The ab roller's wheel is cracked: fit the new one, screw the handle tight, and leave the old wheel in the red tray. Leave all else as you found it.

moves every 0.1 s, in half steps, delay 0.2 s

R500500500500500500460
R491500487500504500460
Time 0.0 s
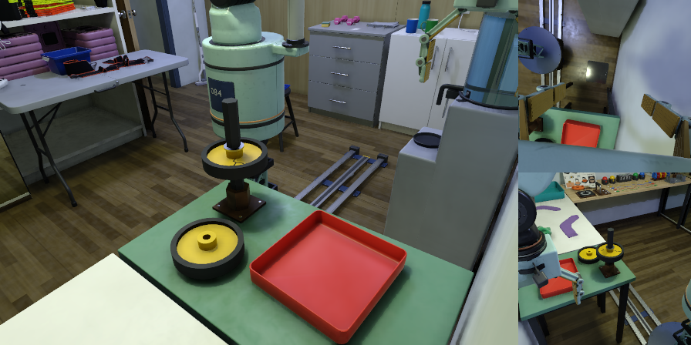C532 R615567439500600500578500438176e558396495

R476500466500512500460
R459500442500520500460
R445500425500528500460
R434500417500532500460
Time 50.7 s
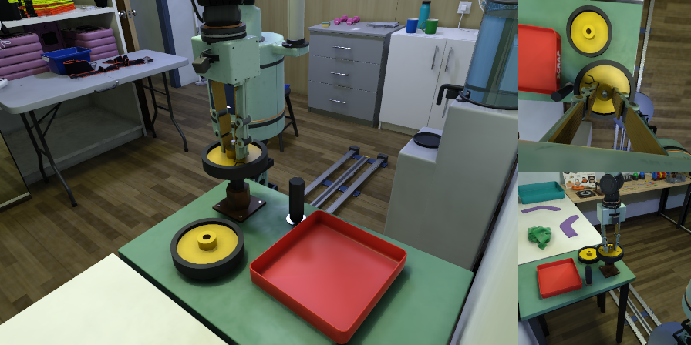C532 R483593432500600500427500569039e483395463

R500496500
R498480499
R500456500
R499430502
R501412498
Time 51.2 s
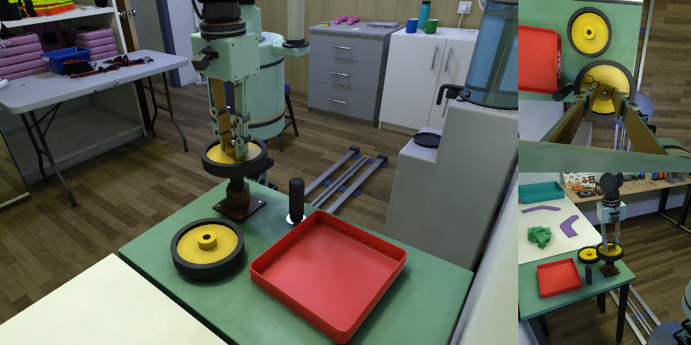C532 R483589432500600500427500569039e482391467

R507404490
R518410477
R538446454
R556484429
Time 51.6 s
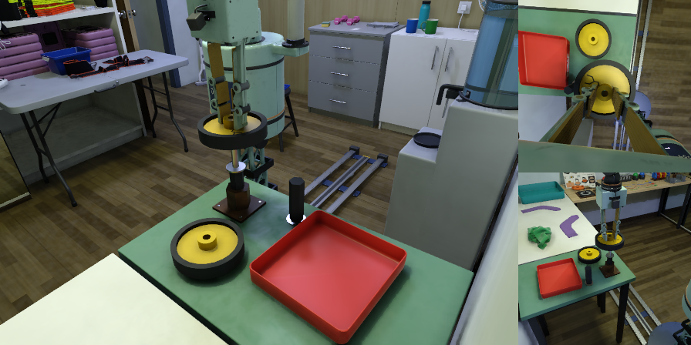C532 R485569430500600500428500569039e483380484

R567508417
R569508418
R568506419
R568506419
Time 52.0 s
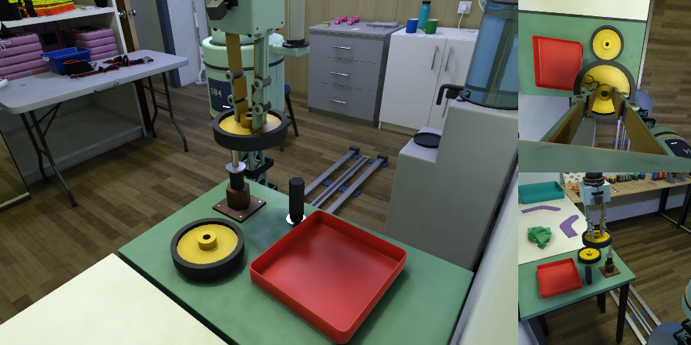C532 R496568416499600503428497569039e489383479

R565506420
R565508420
R566514419
R565522420
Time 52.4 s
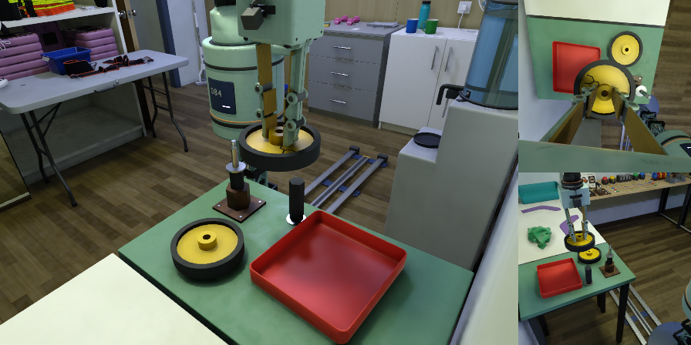C532 R512570396499600502428498569039e500393467

R560538427
R555554433
R544572446
R533584460
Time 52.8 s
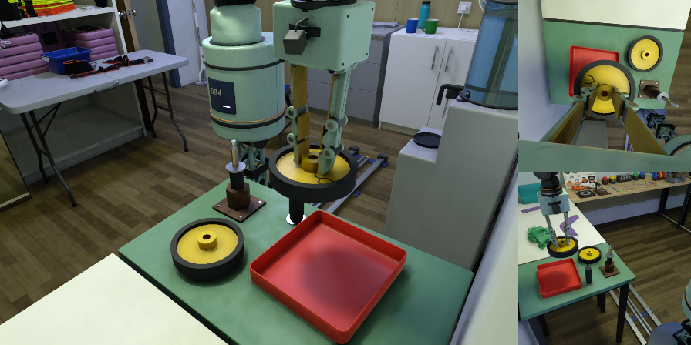C532 R526578380499600502427498569039e508406455

R521594475
R511596486
R503588495
R498572499
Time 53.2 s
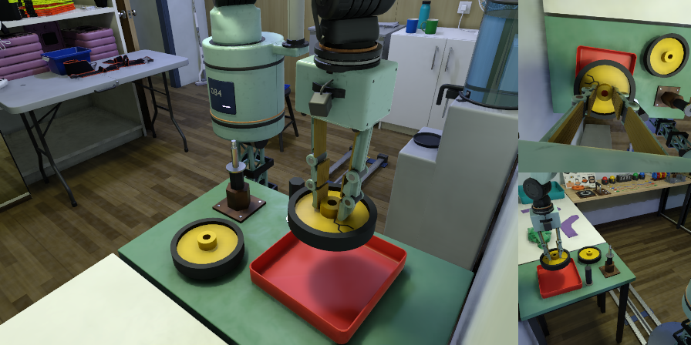C532 R531598373499600502427498569039e513421444

R497554501
R498538504
R498518504
hold
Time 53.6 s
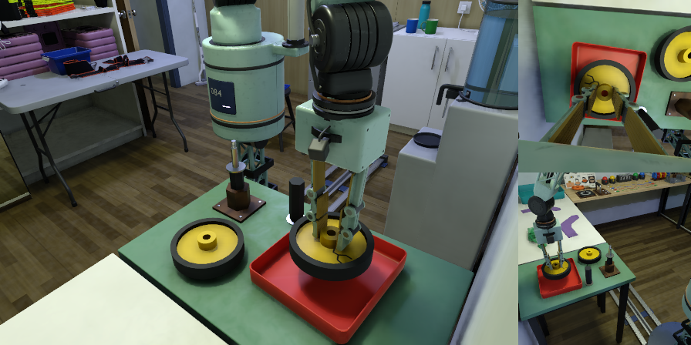C532 R531610373500600500427500569039e514428439

hold
hold
hold
R500520500
R500542500
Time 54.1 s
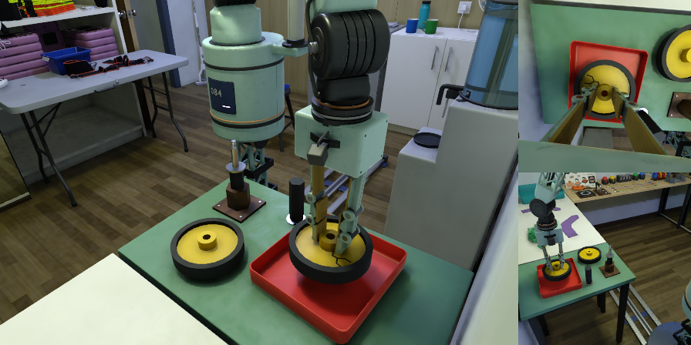C532 R531612374500600500427500569039e514429438

R501548498
R500532500
R500520500
R500514500
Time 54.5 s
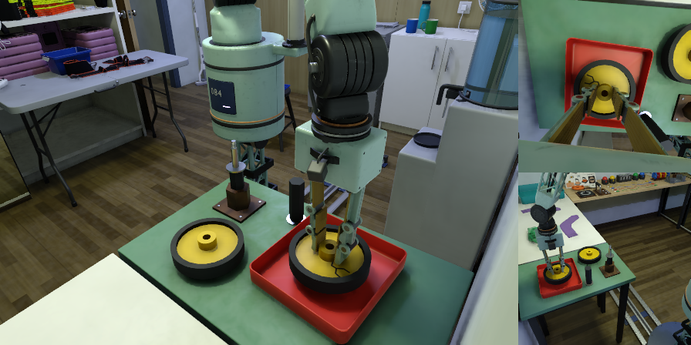C532 R531619373500600501427499569039e515435435

R499506502
hold
R500500500
hold
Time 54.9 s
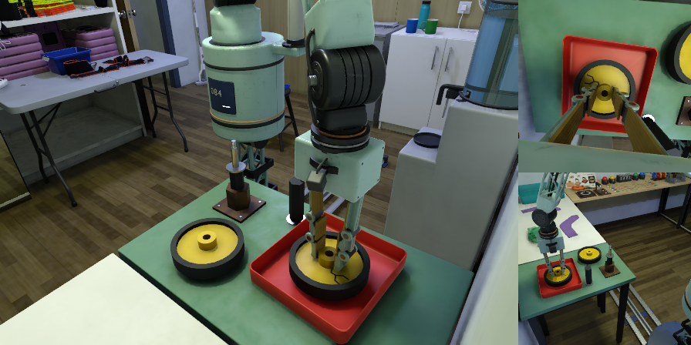C532 R531622373500600500427500569039e515437433

R500502500500500500521
hold
hold
hold
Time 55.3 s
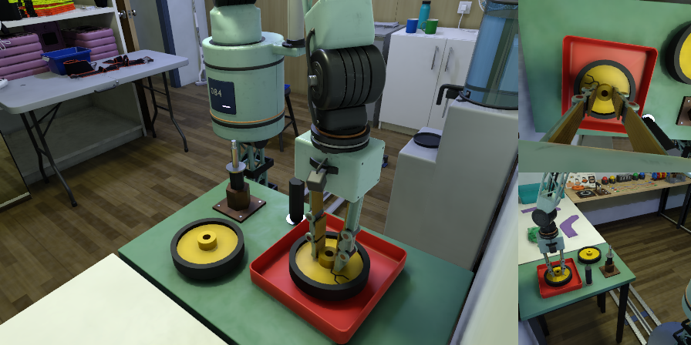C532 R531623373500600500427500569046e515438433

R500496500
R500476500
R496452503
R477436507
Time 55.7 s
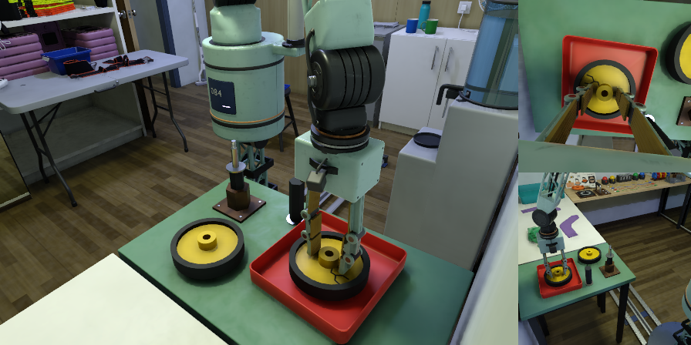C532 R531623373500600500427500569061e515437433

R450436511
R422460518
R406486524
R399502525
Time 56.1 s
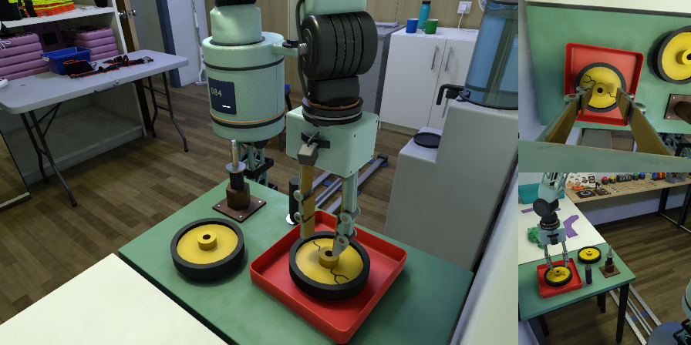C532 R523609375500600499427501569061e508425439

R398502526
R398500526
R399500525
R399500525
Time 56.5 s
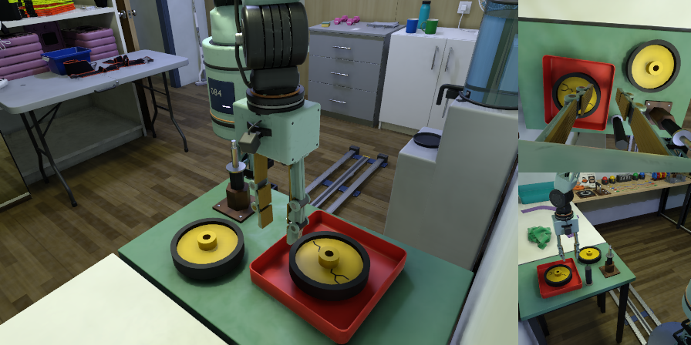C532 R501609381501600499427501569061e492421440

R401502526
R406510524
R416520522
R444528515
